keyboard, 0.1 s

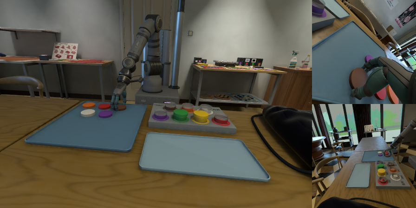R -166 282 683, 0 100 0, -41 0 -91, 56, tips 12 4 105, 20 73 105, 5 72 106. Base. Camera 299, 2 36 93, 100 -4 0

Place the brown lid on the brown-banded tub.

> x17 thumb 1 3 0 index 0 -1 0
